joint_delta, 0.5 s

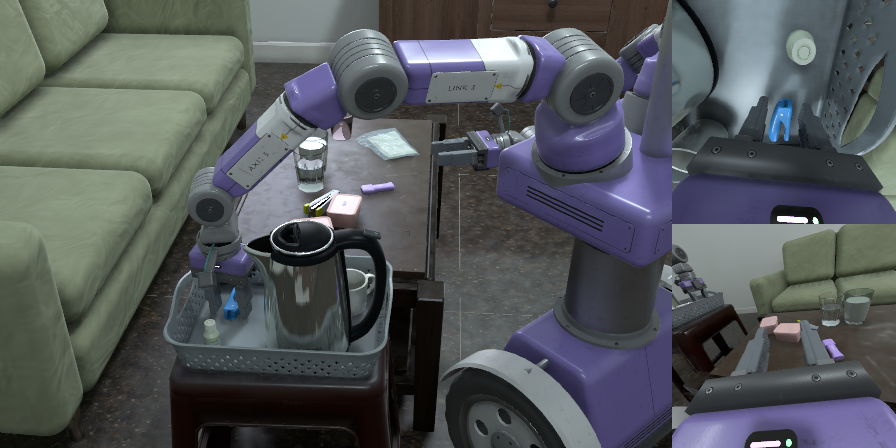R joints 54 97 33 94 63 38 -5, 460 6 140, 48 88 0, 88 -48 0, 44. L joints 66 58 8 62 -16 46 -108, 308 640 119, 5 -7 -100, 82 57 1, 44. Torso joints 14. Camera -635 1129 922, 68 -51 -53, -61 -79 -2

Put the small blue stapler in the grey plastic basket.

L484414502560504529521500
